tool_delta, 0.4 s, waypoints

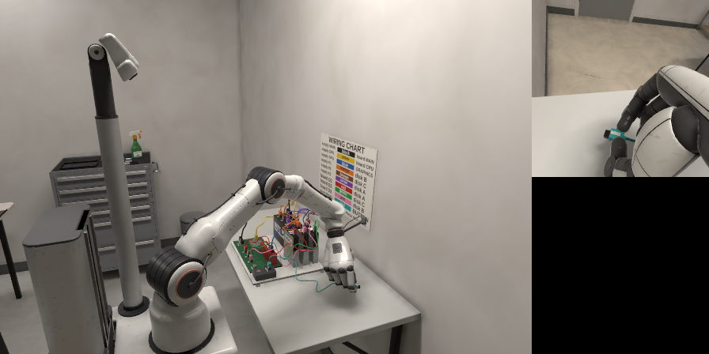R 322 753 1050, 32 95 -4, -25 4 -97, 1, tips 25 49 154, 26 81 156, 9 62 92, -14 58 82, -31 58 74. Base. Camera 814, 0 29 96, 100 1 0

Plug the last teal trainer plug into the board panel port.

R494490452522473469499t502516493i503484492m500502498r499502498l500500499 B500500500
